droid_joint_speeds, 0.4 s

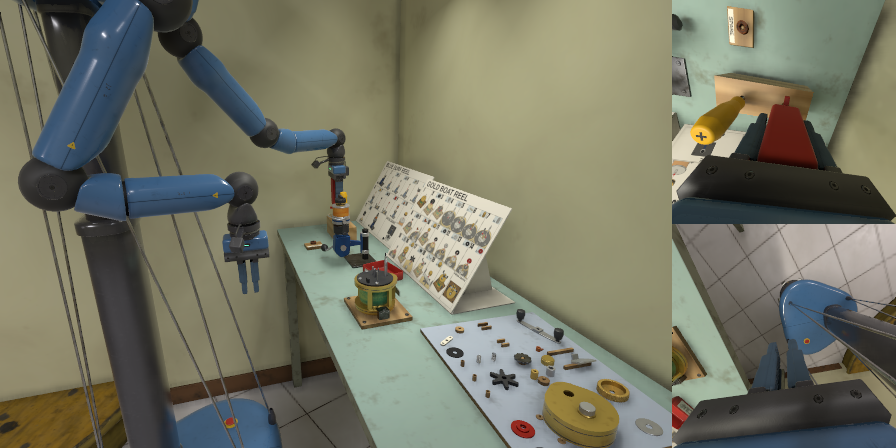R joints -14 -40 127 0 -87 -74, 188 -189 131, 0 0 -100, -100 4 0, 14. L joints 26 35 54 0 -89 -28, 577 464 167, 0 0 -100, 3 100 0, 46. Torso joints 845. Base. Camera 166 -1036 527, 25 92 -30, 96 -27 -3

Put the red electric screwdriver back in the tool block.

[0.00, 0.00, 0.00, 0.00, 0.00, 0.00, 0.85, 0.00, 0.01, -0.10, 0.00, 0.09, 0.00, 0.61, 0.000, 0.000, 0.000, 0.000]
